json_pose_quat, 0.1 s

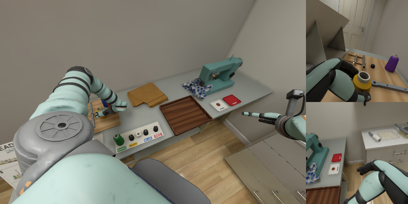R 470 -168 340, 45 59 -67, 49 -79 -36, 81, tips 13 -10 103, 18 89 104, 3 90 105. L 237 611 88, 9 83 -55, 99 -10 1, 37, tips 13 -11 104, 18 -60 105, 3 -61 105. Base. Head 32 47. Camera 82 43 683, 55 36 -76, 53 -85 -2
{"right": {"position": [0.470, -0.168, 0.340], "rotation": [0.265, -0.896, -0.185, -0.305], "gripper": 0.081, "thumb": [0.013, -0.010, 0.103], "index": [0.018, 0.089, 0.104], "middle": [0.003, 0.090, 0.105]}, "left": {"position": [0.237, 0.611, 0.088], "rotation": [0.318, -0.652, -0.590, -0.355], "gripper": 0.037, "thumb": [0.013, -0.011, 0.104], "index": [0.018, -0.060, 0.105], "middle": [0.003, -0.061, 0.105]}, "base": [0.000, 0.000, 0.000], "head": [0.558, 0.819]}

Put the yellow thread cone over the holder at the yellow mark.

{"left": {"gripper": 0.021, "thumb": [0.014, -0.027, 0.102], "index": [0.017, -0.050, 0.103], "middle": [0.003, -0.056, 0.104]}}
